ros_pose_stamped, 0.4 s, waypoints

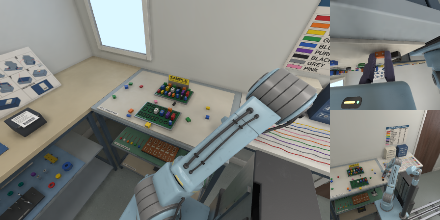R -63 -399 26, 48 25 -84, -46 89 0, 21. Base. Head -63 43. Camera -22 111 626, 33 -65 -68, -89 -45 0
pose: {position: {x: -0.0633, y: -0.3991, z: 0.0264}, orientation: {x: -0.228, y: 0.931, z: 0.065, w: 0.276}}
gripper: {position: 0.0205}
base: {forward: 0.0000, left: 0.0000, turn_left: 0.000}
head: {pan: -1.099, tilt: 0.751}

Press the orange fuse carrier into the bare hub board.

pose: {position: {x: -0.0315, y: -0.3972, z: 0.0690}, orientation: {x: -0.210, y: 0.952, z: 0.079, w: 0.209}}
gripper: {position: 0.0000}
base: {forward: -0.0003, left: 0.0000, turn_left: 0.000}
